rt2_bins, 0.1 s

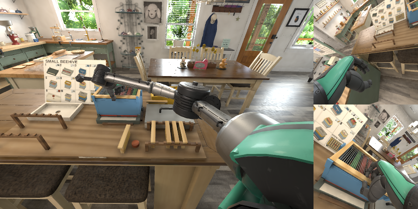R 679 -219 1072, 12 -12 -99, 78 -60 16, 4, tips 18 33 107, 19 58 108, 6 45 63, -10 43 56, -22 42 51. L 367 394 1272, 0 0 -100, -100 -1 0, 25, tips 15 -26 125, 24 -67 126, 7 -67 126, -10 -40 66, -21 -39 59. Base. Head -36 32. Camera 91 -52 1418, 67 -49 -56, -58 -81 2

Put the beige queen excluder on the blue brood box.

0 128 128 128 128 128 128 255 128 128 128 128 128 128 128 128 128 128 128 128 128 128 128 128 128 128 128 128 128 187 128 128 128 128 128 128 128 128 128 128 128 128 128 128 128 128 128 128 128 128
